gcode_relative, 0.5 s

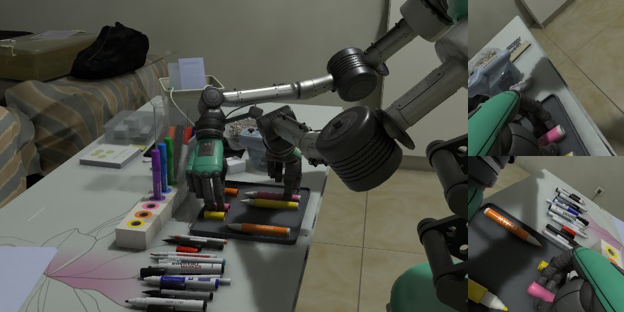R 609 -48 470, -14 1 -99, 6 100 0, 14, tips 15 33 124, 24 62 125, 6 62 125, -10 40 65, -21 39 59. L 464 -114 469, 0 0 -100, 11 99 0, 16, tips 15 -32 124, 24 -62 125, 6 -62 125, -10 -41 66, -22 -39 60. Base. Camera 415 1120 1016, 13 -93 -35, -99 -14 0

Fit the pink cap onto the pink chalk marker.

T1 G91 G1 X-0.7 Y0.4 Z0.7 A0.0 B0.0 C0.0 S0.0
T1 M100 (thumb) 0.2 6.4 -3.4
T1 M100 (index) -0.3 -4.5 -0.8
T1 M100 (middle) 0.3 -3.9 -2.2
T1 M100 (ring) 0.0 -0.1 -2.4
T1 M100 (little) 1.4 0.0 -2.1
T2 G91 G1 X0.1 Y-0.1 Z1.3 A0.0 B0.0 C0.0 S0.0
T2 M100 (thumb) 1.3 -10.5 -4.2
T2 M100 (index) -1.7 5.5 -1.2
T2 M100 (middle) -0.5 5.8 -2.4
T2 M100 (ring) 0.0 0.0 -4.4
T2 M100 (little) 1.2 0.0 -3.7
